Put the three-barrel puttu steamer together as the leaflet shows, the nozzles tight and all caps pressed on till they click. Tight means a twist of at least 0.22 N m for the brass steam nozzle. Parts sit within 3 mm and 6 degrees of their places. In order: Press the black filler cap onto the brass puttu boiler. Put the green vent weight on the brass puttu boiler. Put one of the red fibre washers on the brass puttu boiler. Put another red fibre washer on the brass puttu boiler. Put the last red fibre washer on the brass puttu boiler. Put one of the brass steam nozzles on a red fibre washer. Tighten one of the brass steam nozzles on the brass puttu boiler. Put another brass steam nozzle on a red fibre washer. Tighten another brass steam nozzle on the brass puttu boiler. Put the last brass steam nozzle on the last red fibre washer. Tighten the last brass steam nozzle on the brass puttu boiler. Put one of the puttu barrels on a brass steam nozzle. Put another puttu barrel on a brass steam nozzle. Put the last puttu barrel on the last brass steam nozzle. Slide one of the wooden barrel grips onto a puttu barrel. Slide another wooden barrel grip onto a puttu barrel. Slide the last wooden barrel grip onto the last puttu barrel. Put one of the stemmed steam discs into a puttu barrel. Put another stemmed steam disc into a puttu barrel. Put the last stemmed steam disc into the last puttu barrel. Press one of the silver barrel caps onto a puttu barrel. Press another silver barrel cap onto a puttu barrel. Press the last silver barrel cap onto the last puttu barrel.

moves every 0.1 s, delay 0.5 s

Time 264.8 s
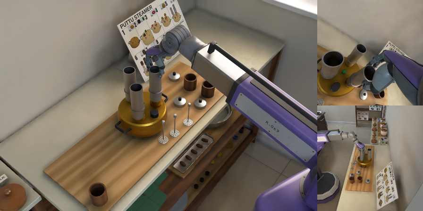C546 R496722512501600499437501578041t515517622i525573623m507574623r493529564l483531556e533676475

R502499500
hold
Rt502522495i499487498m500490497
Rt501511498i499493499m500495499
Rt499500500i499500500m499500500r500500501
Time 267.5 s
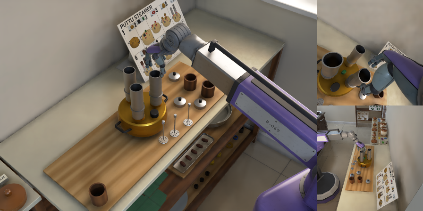C546 R496719512501600499437501578061t515509622i524586623m506585623r491531578l482532570e533674475

Rt500499500i500502500m500501500
Rt500494501i499507499m499505501r499502510l500501504
Rt500487501i498513498m499512501r497519532l498509519
Rt500484500i498515496m498516500r495543542l493532533
Rt500487499m498514499r498559530l490556526
Rr499554510l491554510
Rr501529499l498535497
Rr500514497l501515495
Rt500501500i500499500m500499500l501506498
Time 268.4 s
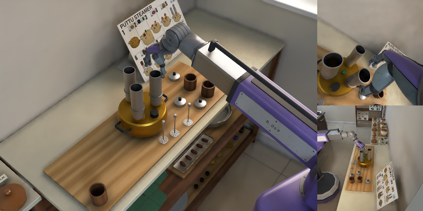C546 R496719512501600499437501578085t515497623i522598621m505597624r488549610l479542591e533674475

R504497501t500504500i500496501m500495500r500499499l501500500
R507496503t500508500i500493502m500492500r500494499l500496502
R516502509500501500500t500510500i500491503m500490500r500491500l500494503
R526511515500502500500t500510500m500495500r500496500l500498501
R535521521500503501500t500505500i500494501m500495500r500495500l500499501
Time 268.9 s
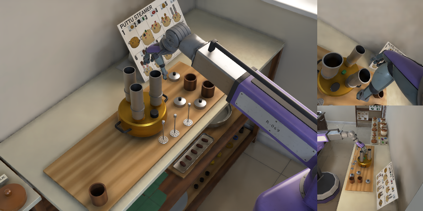C546 R496719512501600499437501578093t515490622i521603619m504605623r488602620l472597601e533674475

R541527524500505501500t500503500i500498500m500496500l500498501
R544531525501506500500t500502500i500499500m500498500
R544531525501506500500t500501500m500499500
R544532526501507500500
R543532526500507500500
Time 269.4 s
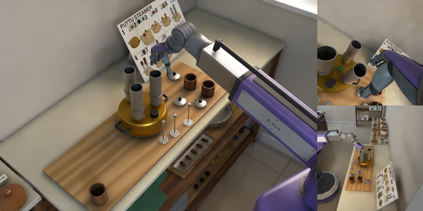C546 R504723517500600499439501579076t515503622i521592622m504594623r488594620l472594602e541677479

R543533526500507500500
R542533525501506500500
R541532523501506500500
R539530522501506500500
R536528520500506499500
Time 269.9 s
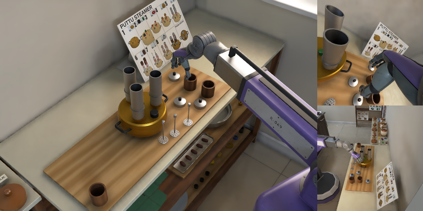C546 R523737529500600500447500585072t515504622i521591622m504592623r488592619l472591603e554688486

R532527519500505499500
R527524516
R522520513501502500500
R515516508
R511513505
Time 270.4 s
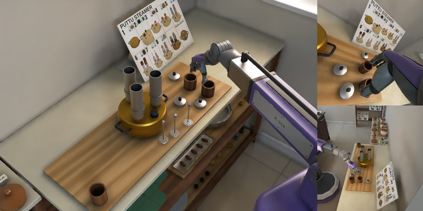C546 R542753541499600500456500590072t515504622i521591622m504592623r488592619l472591603e568701495

R506509502
R503506500
hold
hold
R500499500
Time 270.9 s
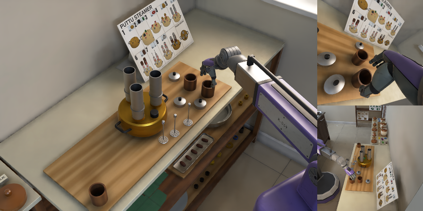C546 R553764548499600500459500591072t515504622i521591622m504592623r488592619l472591603e577711501

hold
hold
hold
R501504499
R500510500
R500513500
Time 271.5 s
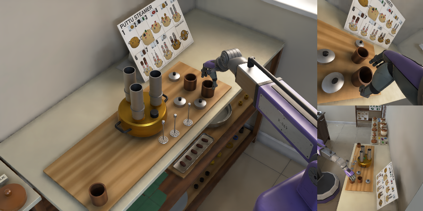C546 R554767548500600500460500591072t515504622i521591622m504592623r488592619l472591603e578714501

R500513500t500501500i500493501m500498500r500498500l500499501
R501509499t500504500i500489501m500495500r500495500l500496502
R501504499t500508500m500492500r500492500l500493502
Rt500510500m500490500r500490500l500491503
Rt500509500i500496500m500495500r500495500l500497501
Rt500499500i500501500m500495500r500495500l500499500
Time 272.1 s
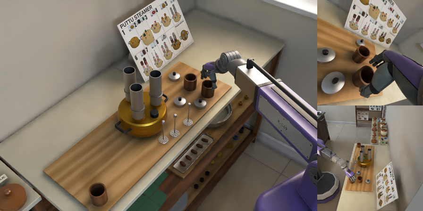C546 R554771549500600500459500591072t515504622i521591622m504592623r488592619l472591603e578718501

Ri500499500m500499500r500495500l500497501
Rt500506499i499495500m500497500r500496500l500495501
Rt501516498i499491500m500497499
Rt501516498m500495499
Rt501517497i500488499m500491499r500499500l501499500
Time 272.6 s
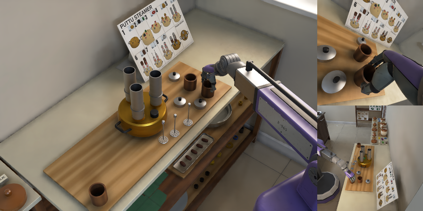C546 R554772549500600500459500591055t515512622i521581623m504582623r488581620l472583606e578719501

R501498500i500487499r500496500l501497501
R501494500
R501487500t500516497
R500476499
R499464499r500497499
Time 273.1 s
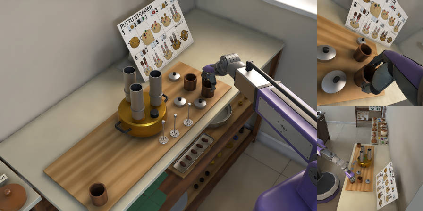C546 R554772549500600500459500591053t515513622i521581623m504582623r488577620l472578607e578719501

R498454497
R496445496
R492442494
R487442491t500517496r500499500
R480446487
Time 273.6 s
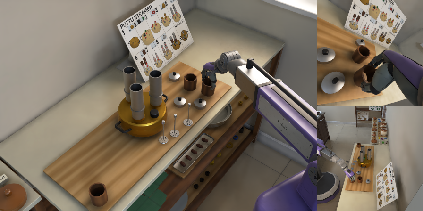C546 R554766549500600500460500591052t516513622i521580623m504581623r488574620l473575608e578712501

R473451482
R466458478
R461465475
R457470473
R456472472t499517497
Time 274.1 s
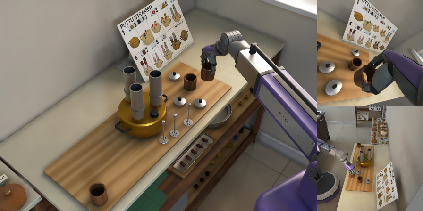C546 R549739546500600500460500591052t516513622i521580623m504581623r487574619l473575608e573689498

R456472471
R455471471
R457473472
R459473474
R463476476
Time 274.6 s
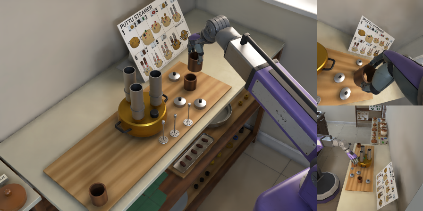C546 R533722535500600500460500592052t516513622i521580623m504581623r487574619l473575608e561677490

R465479477
R469487479
R473495482
R482503488
R490509493
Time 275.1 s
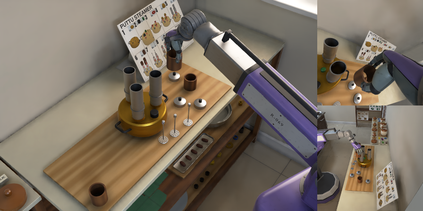C546 R511709521500600500460500592052t515513623i521580623m504581623r487574619l473575608e542666479

R498510497
R500508499
hold
hold
R502499500
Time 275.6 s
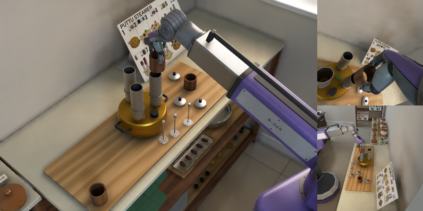C546 R496704512500600500460500591052t515513623i521580623m504581623r487574619l473575608e529662471

hold
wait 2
R502501499500500499500
R501503499
R501505499499500499500
R501507500
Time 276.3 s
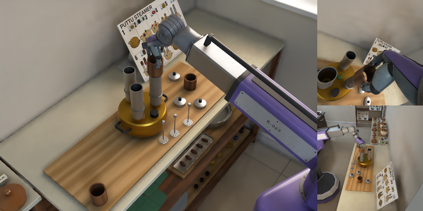C546 R495708511500600500459500591052t515513623i521580623m504581623r487574619l473575608e528665471

R502511500
R502516500
R502522500t498517496m501491498
R501527500
R502530500
R502531499
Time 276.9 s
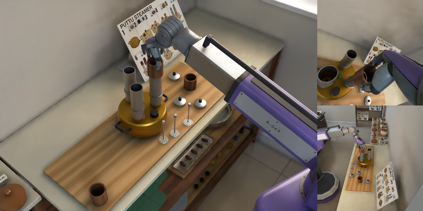C546 R495711511501600499459501591052t515513623i521580623m504581623r487574619l473575608e528667471

R502530499
R501527499t501517497
R501522500
R502514500
R502506500
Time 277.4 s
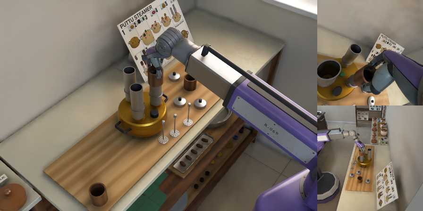C546 R495722511501600499459501591052t514513622i521580623m504581623r487574619l473575608e528676471

hold
hold
Rt500509499i499494500m500496499r500499500
Rt500500499i501500500m500499500r500501500
Rt500499500i500501500m500501500l500501500
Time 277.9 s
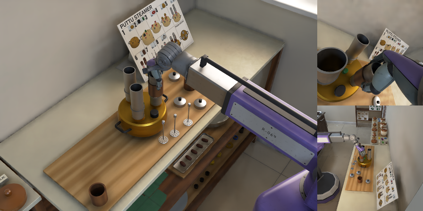C546 R495735511501600499460501591052t514513623i522580623m504581623r487574619l473575608e528687471

Rr500501500
Rt500499500i500501500m500501500r500501500l500502500
Ri500501500m500501500r500502500l500502500
Rt500495500i500505500m500505500r500505500l500505499
Rt500492500i500509500m500508500r500512500l500509498
Ri499508499r500514500l500513496
Rt500497499l500509497
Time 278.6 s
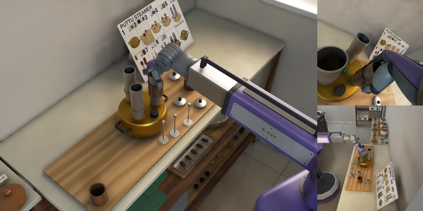C546 R495735511501600499459501591057t515510623i522582623m504583623r487575619l473577607e528687471

R501497500l499506498
R501493500t501501500
R502487500
R502475499t500501500
R504467500
R514473506
